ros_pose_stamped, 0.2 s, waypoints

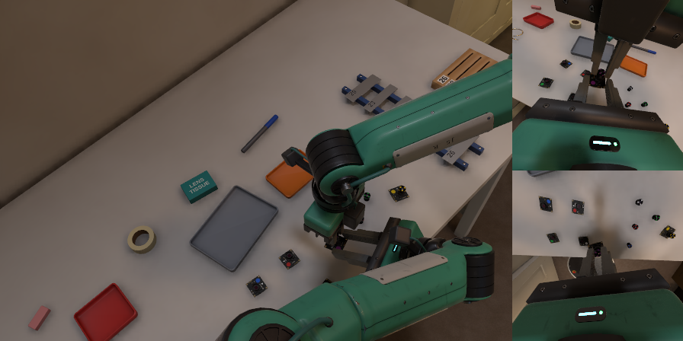R 614 -47 136, -2 2 -100, 26 -97 -3, 13. L 591 -52 115, 82 33 -46, 37 -93 0, 31. Camera 360 204 870, 51 -26 -82, -62 -77 -13
right_pose: {position: {x: 0.6135, y: -0.0470, z: 0.1357}, orientation: {x: -0.991, y: -0.131, z: 0.006, w: 0.013}}
right_gripper: {position: 0.0135}
left_pose: {position: {x: 0.5913, y: -0.0518, z: 0.1151}, orientation: {x: -0.838, y: -0.163, z: -0.511, w: 0.098}}
left_gripper: {position: 0.0308}

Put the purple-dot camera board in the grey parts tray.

right_pose: {position: {x: 0.6125, y: -0.0457, z: 0.1363}, orientation: {x: -0.957, y: -0.291, z: 0.004, w: 0.014}}
right_gripper: {position: 0.0235}
left_pose: {position: {x: 0.5921, y: -0.0520, z: 0.1150}, orientation: {x: -0.838, y: -0.162, z: -0.511, w: 0.097}}
left_gripper: {position: 0.0209}
